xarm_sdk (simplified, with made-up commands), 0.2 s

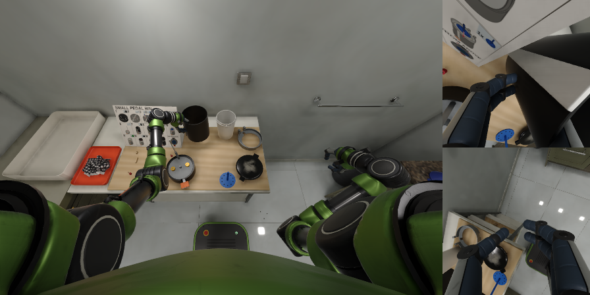R 404 -498 1156, 31 -15 -94, -87 -45 -22, 24, tips 0 -21 145, 12 20 146, -12 20 146. L 721 235 1003, 18 -22 -96, 62 -73 28, 0, tips 0 7 144, 12 -6 146, -12 -6 146. Base. Head 0 58. Camera 104 0 1762, 53 0 -85, 0 -100 0
right.set_servo_cartesian([403.7, -497.6, 1156.0, -166.8, -15.6, -66.2])
right.set_gripper_position(162)
right.move_thumb(0.0, -21.0, 145.2)
right.move_index(11.5, 20.0, 146.3)
right.move_middle(-11.5, 20.1, 146.2)
left.set_servo_cartesian([721.2, 234.6, 1002.7, 163.7, 0.0, 40.1])
left.set_gripper_position(0)
left.move_thumb(0.0, 7.0, 143.5)
left.move_index(11.5, -5.7, 145.7)
left.move_middle(-11.5, -5.9, 145.8)
base.move(0.0, 0.0, 0.0)
head.move(0.0, 58.0)

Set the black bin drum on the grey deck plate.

right.set_servo_cartesian([403.7, -497.8, 1157.2, -166.8, -15.7, -66.2])
right.set_gripper_position(166)
right.move_thumb(0.0, -21.2, 145.0)
right.move_index(11.5, 20.4, 146.2)
right.move_middle(-11.5, 19.9, 146.2)
left.set_servo_cartesian([721.6, 234.3, 1005.2, 163.1, 0.0, 40.1])
left.set_gripper_position(2)
left.move_thumb(0.0, -17.5, 127.5)
left.move_index(11.5, 16.9, 132.8)
left.move_middle(-11.5, 16.7, 132.7)
